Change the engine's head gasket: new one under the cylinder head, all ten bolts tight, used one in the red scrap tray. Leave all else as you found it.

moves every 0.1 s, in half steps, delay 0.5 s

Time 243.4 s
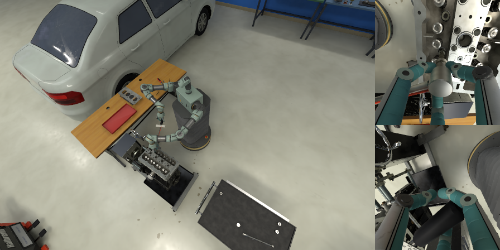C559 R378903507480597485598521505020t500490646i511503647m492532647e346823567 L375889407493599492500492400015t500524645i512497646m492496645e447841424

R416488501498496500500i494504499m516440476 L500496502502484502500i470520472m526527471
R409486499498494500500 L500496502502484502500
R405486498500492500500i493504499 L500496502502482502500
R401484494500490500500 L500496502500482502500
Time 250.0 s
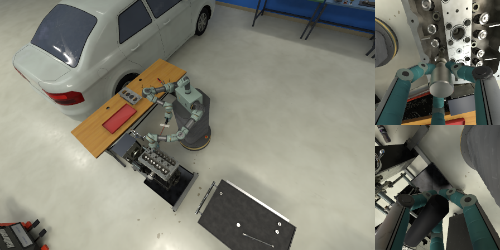C559 R404902504480597488595516473004t500491646i509505647m490504647e361811538 L377884407492599492473490404015t500523645i510495645m490497646e450841421

R500506504m502498499 L500502502
R500508502 L500504500
R500508502 L500506500
R500506502m501498499 L500504502
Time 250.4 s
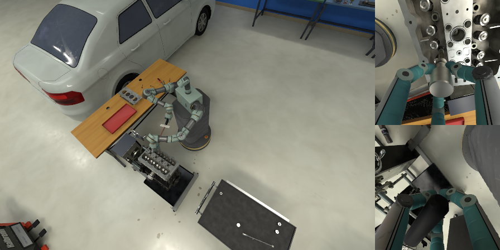C559 R404903503478597488594518472004t500490646i509505647m491504646e362812536 L377886407490599492473489404015t500523645i511495646m490497646e452843420

L502500502
hold
hold
Rt500502499
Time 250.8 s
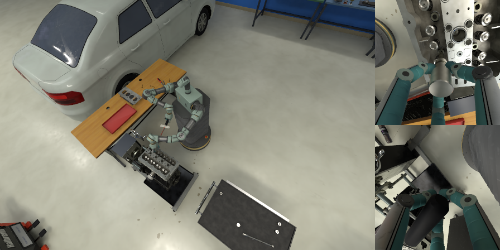C559 R404906503478597488594518473004t500490647i509505647m492505646e362814535 L377888406490599492473489404015t500523645i511495646m490497646e451844421

Lt499465479i474523475
R491496507498498500500 L500496502500498500500t499465479
R471494511500492500500 L498496504500492498500t499465479
R454492517500486500500t500501499 L496496504500486496500t499465478m531524467
R440492518500484500500 L496496504499482494500t499465478
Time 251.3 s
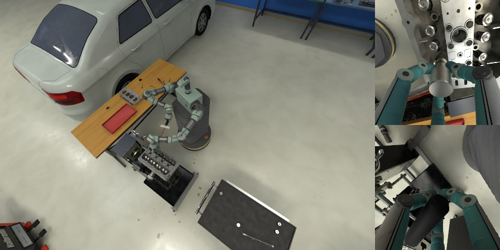C559 R404906503478597488595518473004t500490647i509505647m492505646e361815535 L377889406490599492473489404015t500523645i511495646m490497646e452845421

R431492517500482500500t500499500 L496494502499480494500t499465479i474523475
R423492516500482500500m501489498 L496494502500480496500t499465479
R415490513500482502500t500499501m503483498 L496496502500478500500t499465479
R405490512500482502500i499499500m504477497 L498496502502478502500t499465479m530525468
R399488511500480502500m505475495 L498496500502476502500t499465479
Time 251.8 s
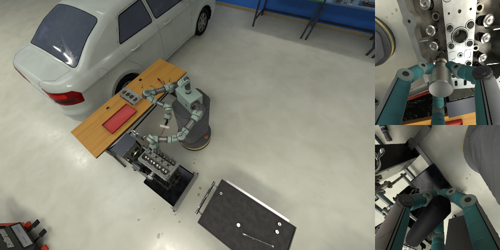C559 R399906504479597487596518478006t500491646i509505647m491511647e357816543 L376889407491599491478490403015t500523645i511495646m490496646e450844422

R394486507500480502500i498499499m506473494 L500496500502474502500
R390484503500478504500m506473493 L500496500502474502500
R385484498502478504500m507474492 L500496500502472504500
R383482492502474504500m507478492 L500496500502472504500
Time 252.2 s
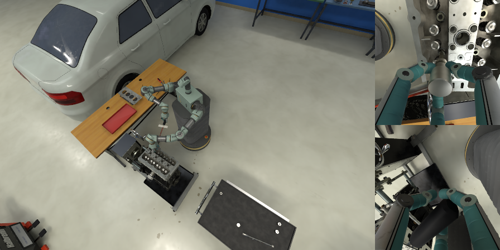C559 R389905506480597486598519491014t500490646i510506647m489521649e350818557 L376889407494599491489490401015t500523645i512496646m491496645e448843423

R378478487500474504500m506479492 L498494500502470504500
R377476481500472504500i500501500m504482493 L498494500502468504500
R377476477501472506500 L498494500502468504500
R380474470501470506500m503487495 L498494500503468506500
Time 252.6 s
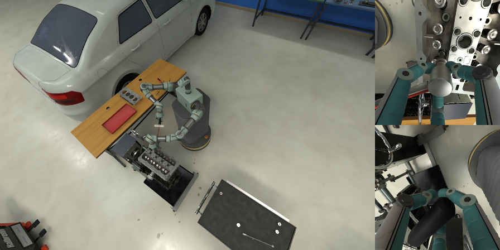C559 R373904507481597484598520505007t500490647i509505647m491511648e346822571 L376889407494599491504492400015t500523645i512496646m491496645e448842423

R384474466501470506500t500502499m502489496 L498494500503470506500
R387472460500470504500t500503498 L500494500503470506500
R393472455502470504500t500504498m501491497 L500494500502470504500
R396472451502470504500m501492497 L500494500502470504500
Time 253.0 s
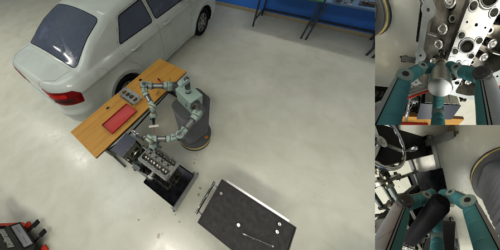C559 R353901505481597483595522522003t500488647i508505646m493501645e344825580 L375888406493599492523493403015t500523645i512495646m491497645e448841423

R400470446501470506500t500506497m500493497 L498494500502470504500t499465478i472523473m529524469
R414474451501474506500m500494498 L500494500502474504500
R438476462498480504500t500507497 L500494500502480504500
R461482476498488502500m499495499 L500496502500488504500
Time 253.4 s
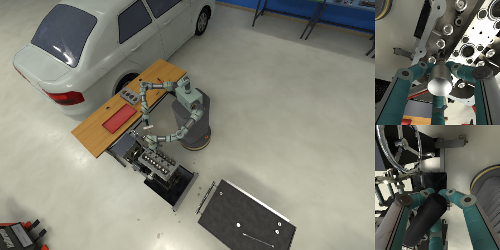C559 R334898498482597482589524540005t500486648i508505646m493498645e344829578 L375888406492599492541496409015t500524645i512495646m492497645e449841422

R476484484498492502500t500507497m499496499 L500496502500492502500
R489486493m499497499 L502494504498498502500
R502486502498502502500t500507498m500497500 L505492506496502504500
R509484509m500498500 L507488507
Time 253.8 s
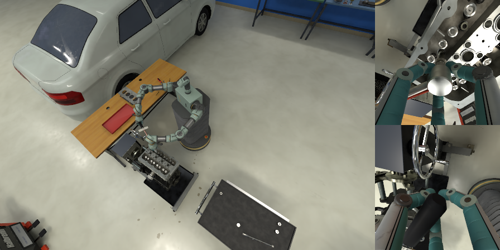C559 R319896490483597481580525554004t500487647i508505646m492499645e344831571 L375888406492599492555498416015t500524645i512495646m492497645e449840422

R511478509t500506498m501498500 L507482505496504504500
R507472507m501497499 L505476506
R507468507 L505472506
R513466513500504498500t500504498m501496499 L505468508500504500500
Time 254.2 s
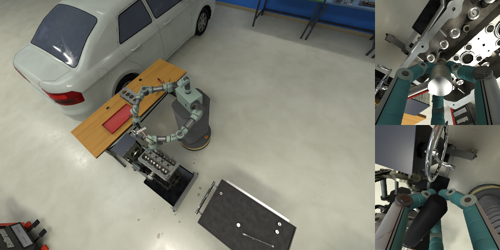C559 R313894487483597480576526560004t500489647i508505646m491501645e345833566 L375888406491599492561499420015t500524645i512495646m492497645e449840422

R529468523500510498500t500503498m501496499 L507460507500508500500
R544468534498514496500 L509458509500514498500
R558470540498518496500 L509458509498518498500
R569474545498520496500t500502498 L509460509498522498500
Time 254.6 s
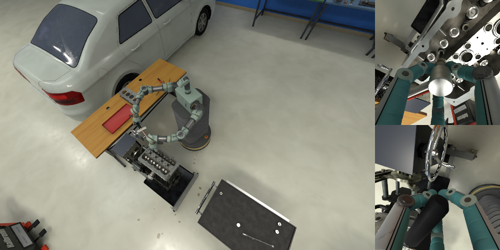C559 R314893487482596480577526558003t500491647i508505646m491504647e345831568 L375887406489599490559499419015t500524645i512495646m491497645e452839420

R579476548498524496500e504464540 L507462507498524496500
R590482549498526496500t500502499 L507466507498526496500t499465479m529524470
R600488548497528494500 L507472505498528496500
R611498547497532494500t500501499m500496498 L509480505496532496500
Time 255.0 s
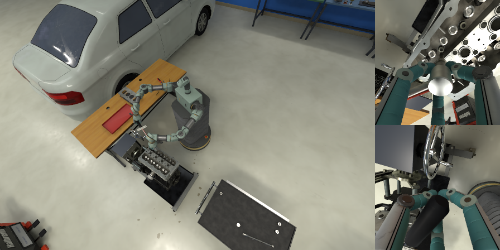C559 R317888490482596480579526555003t500491646i508505646m491505647e345828572 L375882407489599491556499417015t500524645i512495646m491497645e452837421

R621506544495534494500t500501499 L508488503498534496500
R629514539497536494500t500501500m500497499 L506492503495536494500
R632516534497536492500 L506494503497538494500
R635514526497538492500 L504494504495538494500
